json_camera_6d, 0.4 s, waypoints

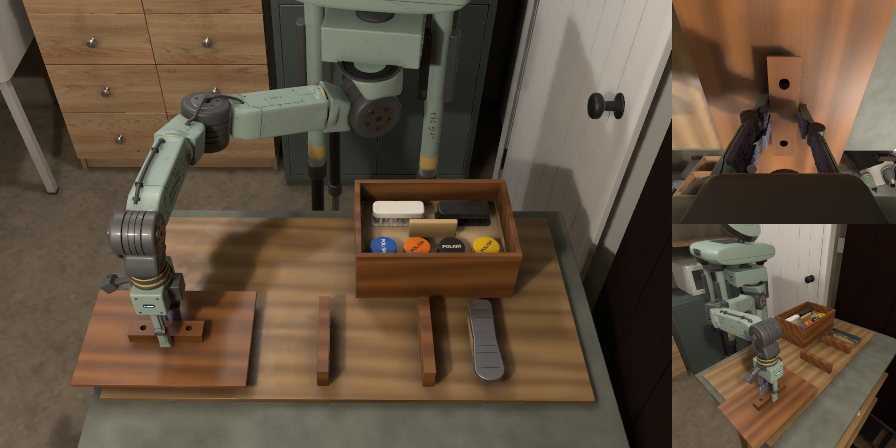R -296 183 1261, 1 69 72, -2 72 -69, 32. Base. Camera 1097, -1 -69 -72
{"arm": {"position": [-0.296, 0.183, 1.261], "rotation": [1.000, 0.006, -0.015, -0.015, 0.723, -0.690], "gripper": 0.032}, "base": [0.000, 0.000, 0.000]}

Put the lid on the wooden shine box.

{"arm": {"position": [-0.291, 0.166, 1.242], "rotation": [1.000, 0.000, -0.009, -0.007, 0.722, -0.691], "gripper": 0.000}, "base": [0.000, 0.000, 0.000]}
